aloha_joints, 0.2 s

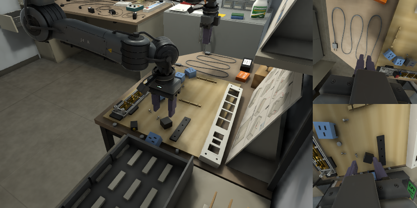R joints -11 7 -10 97 -35 -83 -42, 332 -172 75, 1 0 -100, 100 -3 1, 48. L joints -21 -5 12 115 -5 -93 -8, 301 298 143, 0 0 -100, 0 -100 0, 10. Torso joints 647. Base. Camera 594 -638 531, -41 66 -63, 86 51 -3
[-0.369, -0.084, 0.207, 2.003, -0.090, -1.626, -0.134, 0.11, -0.197, 0.115, -0.182, 1.686, -0.616, -1.442, -0.725, 0.52, 0.647, 0.000, 0.000, 0.000]

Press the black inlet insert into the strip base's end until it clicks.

[-0.369, -0.084, 0.207, 2.003, -0.090, -1.626, -0.134, 0.11, -0.169, 0.161, -0.227, 1.675, -0.738, -1.436, -0.852, 0.52, 0.647, 0.000, 0.000, 0.000]
